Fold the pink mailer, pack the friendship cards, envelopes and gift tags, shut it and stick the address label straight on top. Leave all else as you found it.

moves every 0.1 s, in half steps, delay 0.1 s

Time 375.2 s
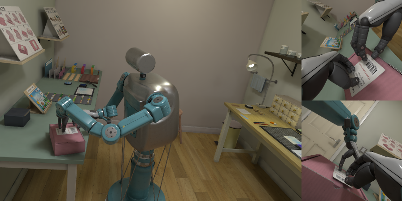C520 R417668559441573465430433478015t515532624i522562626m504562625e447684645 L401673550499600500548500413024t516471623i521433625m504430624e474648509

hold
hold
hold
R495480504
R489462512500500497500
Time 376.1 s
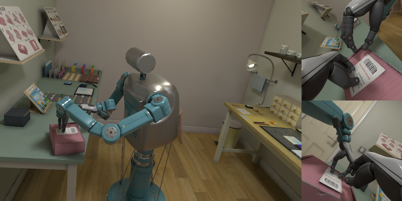C520 R412661566443575466428435477015t515532624i522562626m504562625e442682648 L401673550499600500548500413024t516471623i521432625m504431624e474648509

R432488559504500492500e465476561
R432488559504500492500e467472562
R432488559507502492500e471468564
R438488557505502493500e476466560
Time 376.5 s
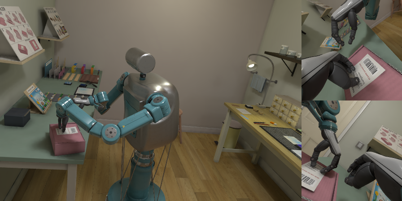C520 R399659579448579468424440475015t515532624i522562626m504562625e435677661 L401673550499600500549500413024t516471623i521432625m504431624e474648509

R462492536502500496500
R484498512
hold
hold
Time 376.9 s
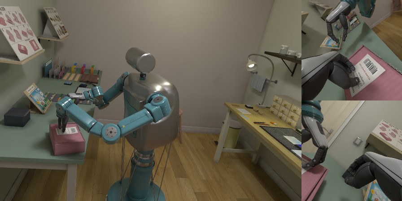C520 R391657587451582470422443474015t515532624i522562626m504562625e432672670 L401673550499600500549500413024t516471623i521432625m504431624e474648509

L503500498
L510486500
L528484513e510502484
L547490527t500502500i500499500m500499500
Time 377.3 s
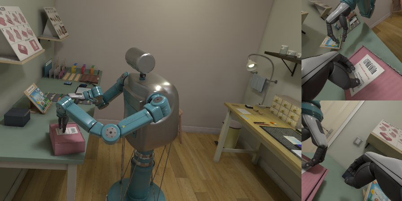C520 R390657587451582470422443474015t515532624i522562626m504562625e432672670 L401672550500600500549500413030t515475624i521430625m504430625e474648509

L556498532
L553502532
L535516521
L513528507
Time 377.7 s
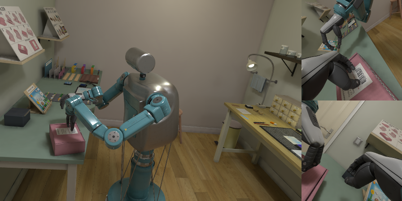C520 R390657587451582470422443474015t515532624i522562626m504562625e432672670 L412671556499600499549500413033t515477624i521429625m504429625e479652505

L500522500
L499512498
hold
hold
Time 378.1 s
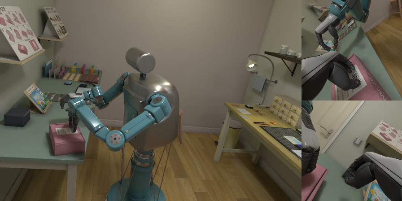C520 R390657587451582470422443474015t515532624i522562626m504562625e432672670 L414673557499600500549500413033t515477624i521430625m504429625e481654505

hold
L499492498
L500472497i500499500m500500501
L506444488
L514430473
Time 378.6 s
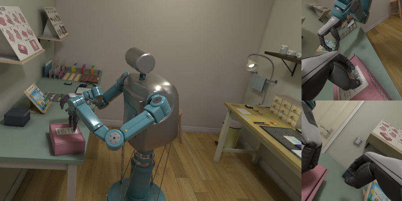C520 R390657587451582470422443474015t515532624i522562626m504562625e432672670 L414670557500600500549500413033t515477624i521429625m504429625e480653505

L523444451
L532466434
L537482424
L539486423
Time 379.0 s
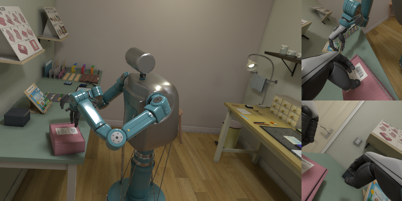C520 R390657587451582470422443474015t515532624i522562626m504562625e432672670 L419659545500600500549500413033t515477624i521429625m504429626e482648499

L537488422
L537490422
L537490422
L535490426
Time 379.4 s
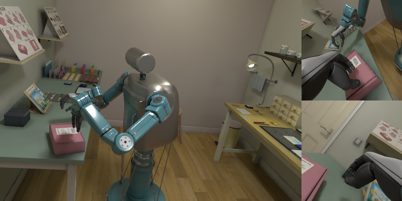C520 R390657587451582470422443474015t515532624i522562626m504562625e432672670 L427657529499600500549500413033t515477624i521429625m504429626e491648490

L524494453
L508498484
hold
hold
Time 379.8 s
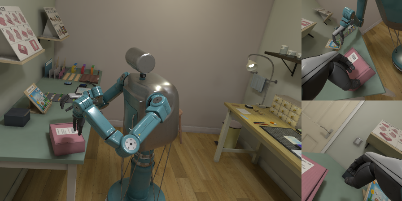C520 R390657587451582470422443474015t515532624i522562626m504562625e432672670 L431655521500600500549500413033t515477624i521429625m504429626e497647485

L475514533
L449526564
L436532580
L437532578
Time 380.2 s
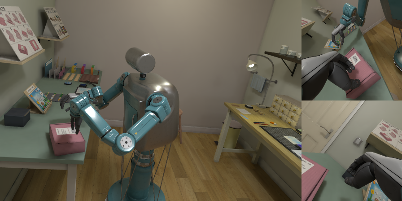C520 R390657587451582470422443474015t515532624i522562626m504562625e432672670 L424659529500600500548500413033t515477624i521429625m504429626e492647489

L440532579
L440532579
L443536573
L450540563
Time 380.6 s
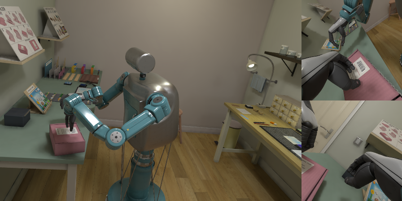C520 R390657587451582470422443474015t515532624i522562626m504562625e432672670 L411666546501600500548499413033t515477624i521429625m504429626e481649500

L469542538
L488540514
L498528501
Lm500499500
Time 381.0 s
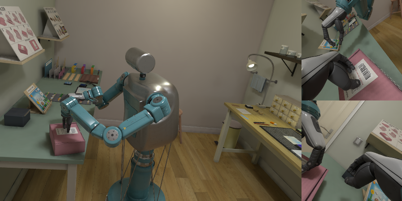C520 R390657587451582470422443474015t515532624i522562626m504562625e432672670 L406673553500600500549500413033t515477624i521429625m504430625e477650507

L502514499
hold
hold
L502496499i500501500
L503474498m500498501
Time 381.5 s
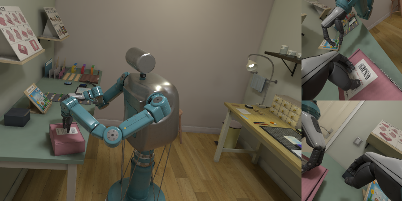C520 R390657587451582470422443474015t515532624i522562626m504562625e432672670 L406673553500600499549500413033t515477624i521429625m504430625e477651507

L510440490
L518422478m500500501
L530434458m500501500e514460453
L544456439e532470441
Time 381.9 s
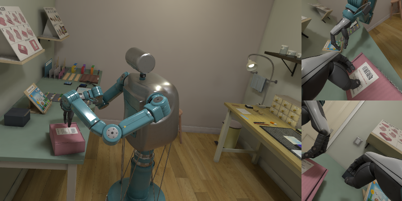C520 R390657587451582470422443474015t515532624i522562626m504562625e432672670 L409661550500600500549500413033t515477624i521430625m504428626e476646505

L552470430e544486442
L554476429
L554480426
L554478426
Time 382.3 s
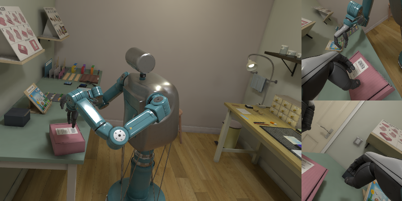C520 R390657587451582470422443474015t515532624i522562626m504562625e432672670 L419655535499600500549500413033t515477624i521430625m504429626e484643493

L554478426
L552480428
L552480428
L552480433
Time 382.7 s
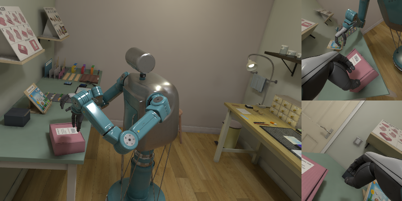C520 R390657587451582470422443474015t515532624i522562626m504562625e432672670 L430650519499600500549500413033t515477624i521430625m504429626e495642484

L532488457
L510496484
hold
hold
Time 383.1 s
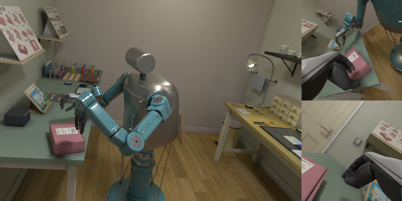C520 R390657587451582470422443474015t515532624i522562626m504562625e432672670 L435648512500600500549500413033t515477624i521430625m504429626e501640480

hold
hold
hold
hold
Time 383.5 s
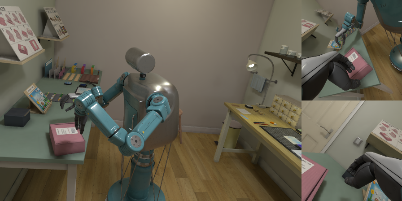C520 R390657587451582470422443474015t515532624i522562626m504562625e432672670 L435648512500600500549500413033t515477624i521430625m504429626e501640480

hold
hold
hold
hold
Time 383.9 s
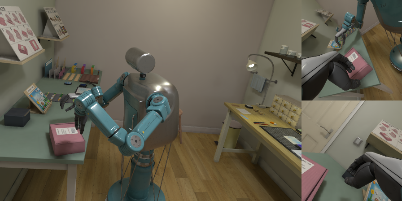C520 R390657587451582470422443474015t515532624i522562626m504562625e432672670 L435648512500600500549500413033t515477624i521430625m504429626e501640480

done
